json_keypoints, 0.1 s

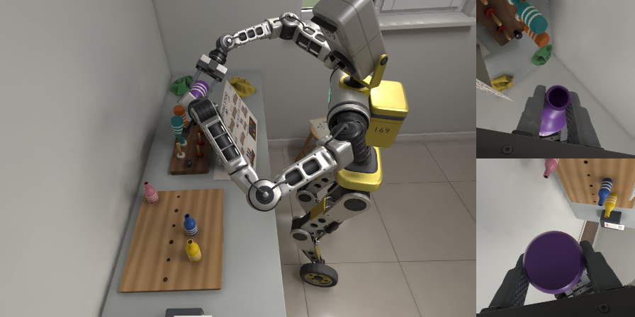R 583 32 409, 29 81 -51, -87 0 -50, 56. L 582 139 410, 57 -67 -47, 64 1 77, 24. Base. Camera 177 882 1003, 21 -66 -73, -97 -26 -5
{"right": {"points": [547.6, -64.8, 470.9, 615.3, 32.3, 428.2, 549.8, 32.0, 390.5]}, "left": {"points": [513.1, 219.4, 466.8, 596.1, 139.2, 427.1, 567.5, 138.8, 393.0]}, "base": [0.0, 0.0, 0.000]}

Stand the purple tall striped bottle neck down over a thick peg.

{"right": {"points": [547.3, -64.9, 471.0, 610.8, 32.3, 426.2, 554.1, 32.2, 393.4]}, "left": {"points": [512.9, 219.6, 466.7, 602.9, 139.3, 435.6, 560.2, 138.7, 384.7]}}
